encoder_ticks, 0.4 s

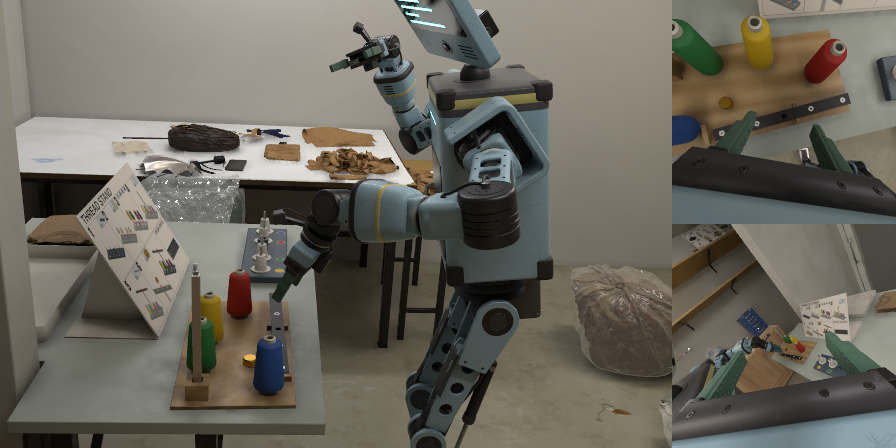R joints 34 59 31 125 -58 73 13, 324 -305 510, 48 87 -13, 77 -48 -41, 110. L joints 60 86 -64 123 -110 55 25, 406 395 131, 43 -14 -89, -29 -96 1, 76. Torso joints 512. Base. Camera 268 1682 724, 3 -94 -33, -100 -5 5
2435,2719,2400,3470,1385,2879,2201,110,2726,3026,1321,3445,798,2675,2328,76,512,0,0,2048

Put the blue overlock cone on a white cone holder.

2438,2721,2400,3471,1386,2878,2202,110,2716,3199,1240,3396,900,2444,2197,76,511,0,0,2048
